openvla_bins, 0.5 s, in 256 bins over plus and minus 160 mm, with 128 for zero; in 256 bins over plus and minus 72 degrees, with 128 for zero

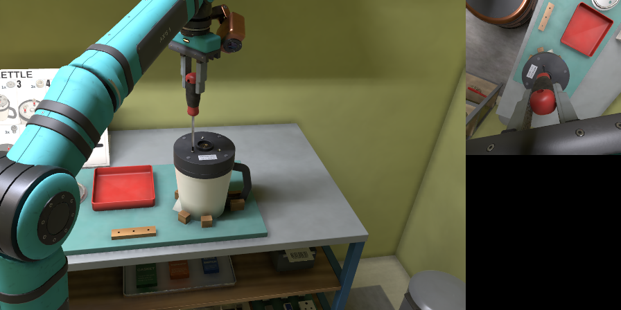R -88 -157 999, -6 84 54, -77 -39 51, 31. Base. Camera 811, 7 -84 -54

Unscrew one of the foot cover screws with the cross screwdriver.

130 128 128 135 41 71 50 128 128 128
